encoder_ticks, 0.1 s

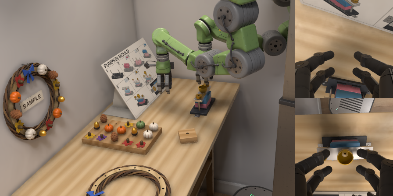R joints -37 -43 86 72 117 151 47, 342 -5 147, 1 1 -100, -29 96 1, 50, tips 19 -34 147, 18 33 146, -18 32 146, -18 -32 146. L joints -13 -15 77 44 131 133 -97, 496 105 106, 0 0 -100, 50 -87 0, 37, tips 18 26 146, 18 -26 146, -18 -26 146, -18 26 147. Torso joints 737. Base. Camera -492 1274 818, 62 -65 -44, -75 -65 -9
1632,1558,3032,2862,3383,3766,2585,50,19,-34,147,18,33,146,-18,32,146,-18,-32,146,1904,1876,2921,2546,3535,3566,946,37,18,26,146,18,-26,146,-18,-26,146,-18,26,147,737,0,0,2048

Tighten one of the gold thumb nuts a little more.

1632,1431,3076,2957,3348,3807,2549,61,19,-38,147,18,38,146,-18,38,146,-18,-38,146,1904,1875,2923,2546,3534,3568,946,36,19,26,147,18,-27,146,-18,-26,146,-18,26,147,736,0,0,2048
